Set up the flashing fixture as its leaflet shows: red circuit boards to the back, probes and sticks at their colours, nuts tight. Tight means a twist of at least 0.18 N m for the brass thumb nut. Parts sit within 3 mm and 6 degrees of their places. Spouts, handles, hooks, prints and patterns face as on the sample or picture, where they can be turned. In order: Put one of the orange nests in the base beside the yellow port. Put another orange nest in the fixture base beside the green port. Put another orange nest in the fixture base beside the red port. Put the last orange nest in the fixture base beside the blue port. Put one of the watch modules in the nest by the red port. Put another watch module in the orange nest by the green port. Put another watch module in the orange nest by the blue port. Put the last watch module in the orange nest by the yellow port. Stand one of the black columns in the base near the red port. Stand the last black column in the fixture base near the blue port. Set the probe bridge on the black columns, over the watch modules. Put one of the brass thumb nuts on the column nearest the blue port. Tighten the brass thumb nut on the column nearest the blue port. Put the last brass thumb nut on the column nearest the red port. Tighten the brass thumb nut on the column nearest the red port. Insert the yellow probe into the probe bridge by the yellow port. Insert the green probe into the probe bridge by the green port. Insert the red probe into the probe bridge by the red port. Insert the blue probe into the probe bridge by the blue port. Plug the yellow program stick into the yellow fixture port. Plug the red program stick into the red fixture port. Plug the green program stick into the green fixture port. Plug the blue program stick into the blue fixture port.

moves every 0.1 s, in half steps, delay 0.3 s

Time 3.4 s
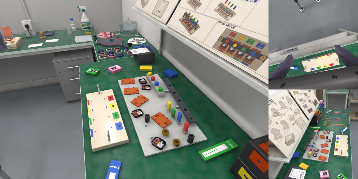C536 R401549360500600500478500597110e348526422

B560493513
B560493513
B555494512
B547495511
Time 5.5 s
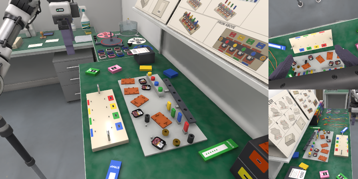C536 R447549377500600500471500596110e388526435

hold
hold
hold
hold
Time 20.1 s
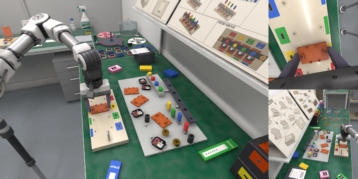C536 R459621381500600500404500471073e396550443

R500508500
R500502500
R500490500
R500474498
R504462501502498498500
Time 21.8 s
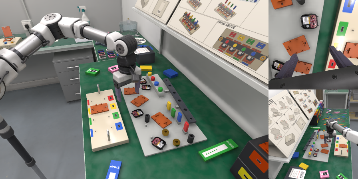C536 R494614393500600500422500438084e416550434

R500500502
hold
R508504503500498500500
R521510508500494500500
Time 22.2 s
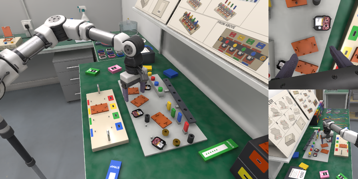C536 R497615394500600500424500435084e417550433

R529520509500490500500
R525530509500492500500
R517534507500496500500
R508534503
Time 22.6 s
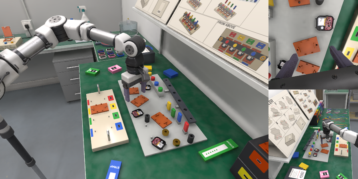C536 R500616395500600500426500433084e419552432

R502526500
R500512498
hold
R500500500
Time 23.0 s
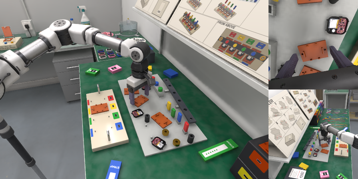C536 R503623396500600500428500431084e421556432

R500500500500500500482
hold
hold
hold
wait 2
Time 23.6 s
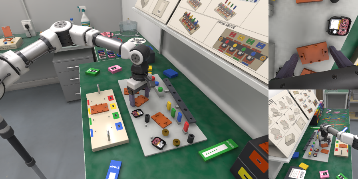C536 R503624396500600500428500431084e422556432

hold
hold
R498486500500500500504
R494470497
R482462487500506500500
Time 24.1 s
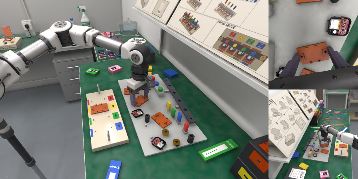C536 R503624396500600500428500431073e422556432

R464460473500512500500
R441464457500520500500
R421470441500526502500
R407476432500532502500
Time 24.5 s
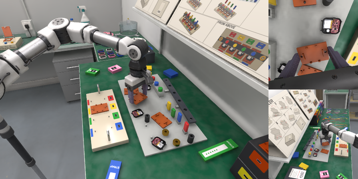C536 R499617393501600500425500434073e419551432

R402480427500534502500
R404486427500532502500
R410494435498530502500e485522516
R430508449498524502500e495540517
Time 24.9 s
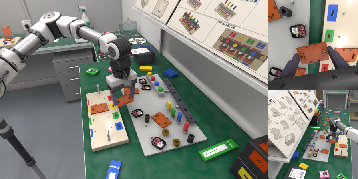C536 R480611379501600500412501452073e411546435

R452522465500516502500
R473532479500510502500
R488534488
R497522495
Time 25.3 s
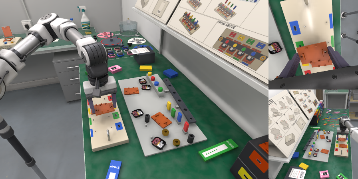C536 R465613368500600500405500469073e409550437

hold
hold
hold
R500506500500502498500
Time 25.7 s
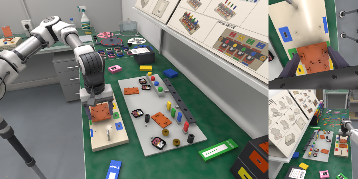C536 R463617366500600500404500471073e409552438

R500512500
R500514500
R500510500
R500512500
R500514500
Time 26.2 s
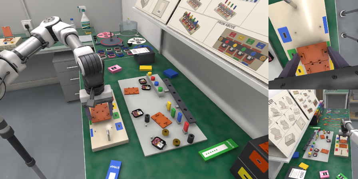C536 R463619367501600500404500471073e409553438

R500516500
R500516500
hold
hold
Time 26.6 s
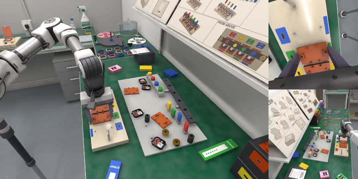C536 R463621366500600500404500471073e410554438

R500516500502500500510
R500516500502500500506
hold
hold
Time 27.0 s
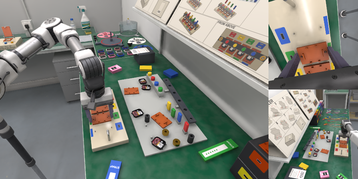C536 R463621366500600500404500471073e410554438

R496510499
R498502500500500498500
R498490500
R500478500
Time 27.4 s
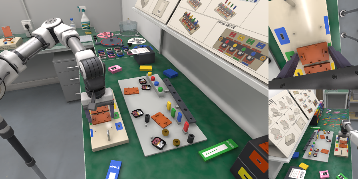C536 R463621366500600500404500471079e410554438

R503466505
R506458509
R516460523500502500505
R527472542500506500500
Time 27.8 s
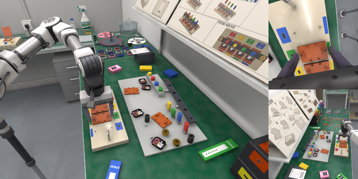C536 R463617367500600500404500471079e409552438

R539486562500508500500
R552498583500510500500
R562506595500512500500
R565512601500512500500
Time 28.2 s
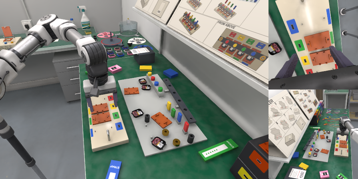C536 R469611375500600500403500475084e406551439

R562514597502512500500
R555514587502510500500
R545514567500508500500
R533512551500506498500
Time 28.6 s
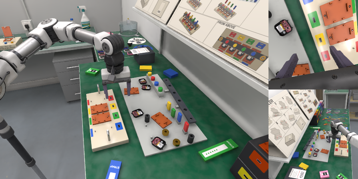C536 R482613396500600499401500484084e405556441

R521508530502504498500
R508504512
hold
hold
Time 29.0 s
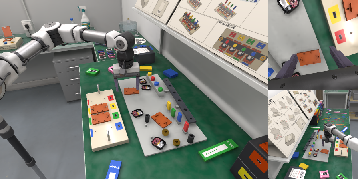C536 R490615408500600499401500489084e406559441

hold
hold
R506502509500502500500
R511506518
R514512523500502500500
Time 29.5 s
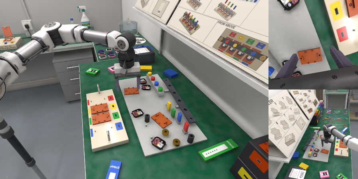C536 R490615408500600500401500489084e406559441

R516518523500502500500
R511526516500502500500
R504530509
R501528504
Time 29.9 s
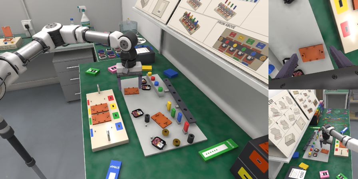C536 R493618413500600500400500490084e408561441

R500522500
R500514498
R500504500
hold
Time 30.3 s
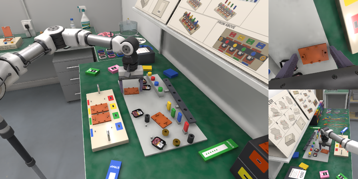C536 R493624414500600500400500491084e408563441

R500498500500500500482
R500500500
hold
hold
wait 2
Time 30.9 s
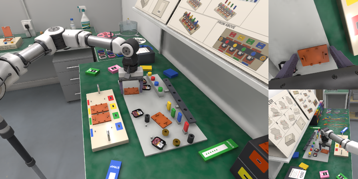C536 R493624414500600500400500491084e408564441

hold
hold
R500486500
R496472497
R485464491500498500500
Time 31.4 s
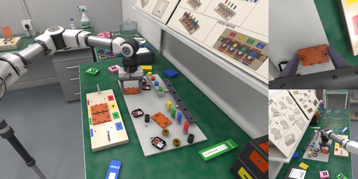C536 R493624414500600500400500491073e408564441

R471462482500494500500
R449464468500490500500
R427468454500486502500
R410474445500484502500
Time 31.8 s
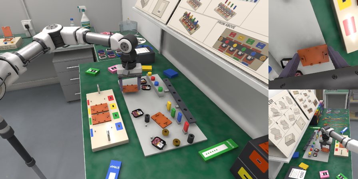C536 R490617412501600500401501489073e406560441

R401478441498482502500
R402486449498484500500
R412494461500490502500
R432510473498494502500
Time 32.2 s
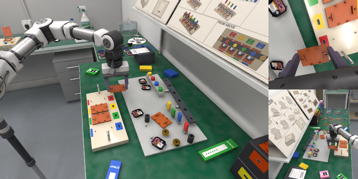C536 R472611400500600500403500477073e394554444

R454522483498496502500
R473532491
R487532496
R496520497
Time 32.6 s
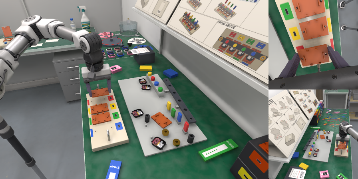C536 R457613394500600500404500472073e384553446

R500508500
hold
hold
R500506498
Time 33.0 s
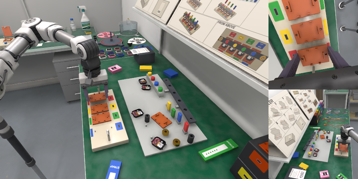C536 R455617394500600500404499471073e383555447

R500512498500498498500
R500512498
R500510500
R500512500
R500514500
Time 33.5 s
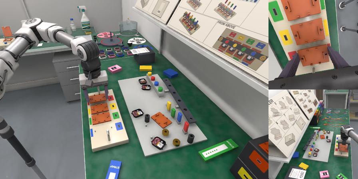C536 R455619393500600500404500471073e383556447

R500516500
R500516500
R500516500
hold
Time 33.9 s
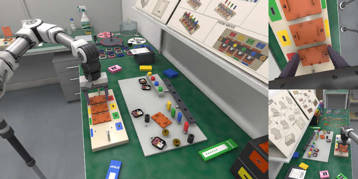C536 R455621393500600500404500471073e383557447

hold
R500516500500500500510
R500516500500500500506
hold
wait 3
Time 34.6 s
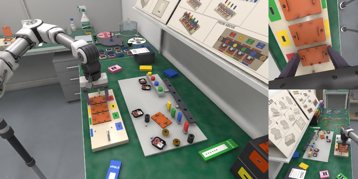C536 R455621393500600500404500471074e384557447

R498510500
R498502500
R500492500
R500476500
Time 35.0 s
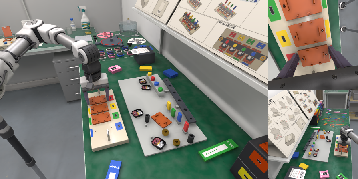C536 R455621393500600500404500471079e384557447

R505462497500504500500
R516458493500508500500
R537462486500518500500
R561472477500532498500
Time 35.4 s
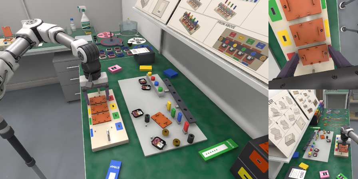C536 R455618393500600500404500471079e383555446

R586484465500544498505
R606496456500554500500
R617502452500560500500
R621506451500564498500
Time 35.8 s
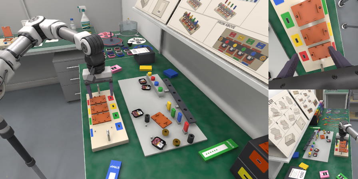C536 R465611389501600500401501489079e397554443

R621508451500564498500
R621512451500562498500
R616514454502560498500
R605518458502556498500
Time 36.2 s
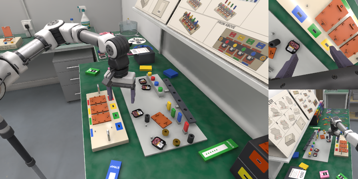C536 R491611379500600499406501534084e422558432

R585518467500544498500
R561516477500532498500
R537512486502518498500
R515508495500508498500
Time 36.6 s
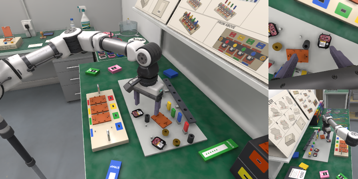C536 R514614370499600499429500570084e440562416

hold
hold
hold
R511502498502504500500
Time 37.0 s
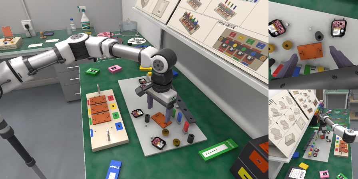C536 R521617367500600499438500578084e443563412

R519506495502508500500
R517518495502508500500
R511528498
R504532499500502498500
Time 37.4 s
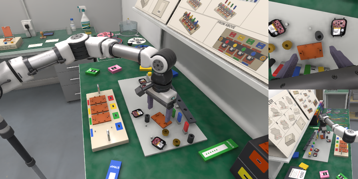C536 R522617367500600500439500580084e445563410

R500528500
R500518500
hold
R500500500
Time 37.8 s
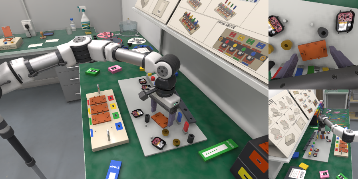C536 R524623366500600500442500581084e446566409

R500498500500500500482
hold
hold
hold
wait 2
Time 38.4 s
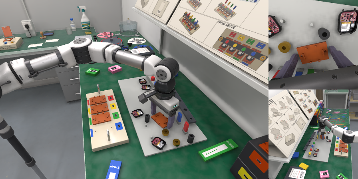C536 R524624366501600500442500581084e446567409

hold
hold
hold
hold
R500484502500500500504
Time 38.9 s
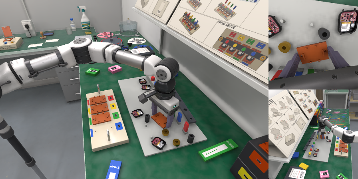C536 R524624366501600500442500581073e446567409

R498468502500498500500
R491454502502494500500
R479450502504488501500
R460452499504474501500
R439462491502460500500
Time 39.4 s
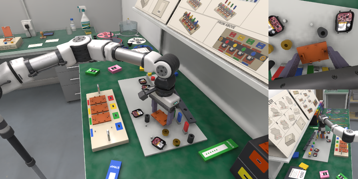C536 R524618366501600501440500580073e445564410

R412474480500444500500
R389484472498430500500
R378490467496424499500
R374496465496422499500
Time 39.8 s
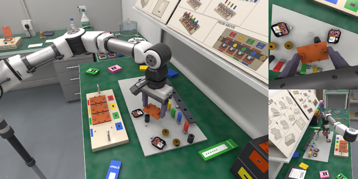C536 R511610364500600503420498560073e439557416

R376502465496422501500
R384508467496428501500
R405518473496442501500
R431528479496456501500
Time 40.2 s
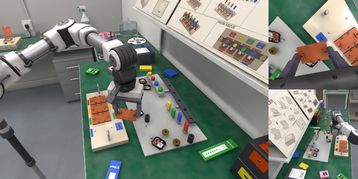C536 R484609357500600502400500506073e427551425

R459536488498474502500e492512511
R481536494500488500500
R494522497
hold
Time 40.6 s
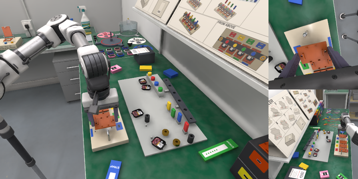C536 R468614353500600500404500473073e422550429

hold
R500500500
hold
R500506500
R500514500502498500500
R500514500
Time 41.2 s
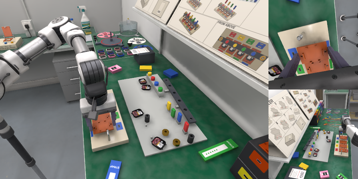C536 R468617352500600500404500471073e423551429

R500510500502500500500
R500510500
R500514500
R500518500
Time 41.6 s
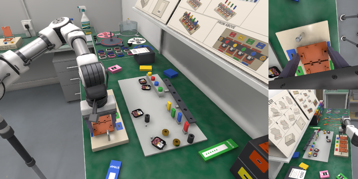C536 R468619352499600501404500470073e424552429

R500516500
R500516500
hold
hold
